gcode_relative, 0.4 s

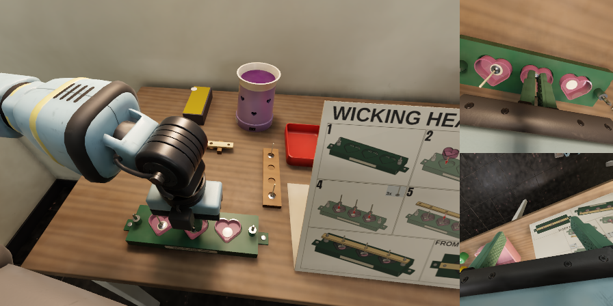R 301 -407 309, 0 0 -100, 0 100 0, 110. L 375 140 31, 1 0 -100, 18 -98 0, 7. Base. Head 16 48. Camera 211 22 449, 64 18 -74, 27 -96 0

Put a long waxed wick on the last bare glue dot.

T2 G91 G1 X4.0 Y-2.5 Z57.8 A0.0 B0.0 C-0.7 S8.3
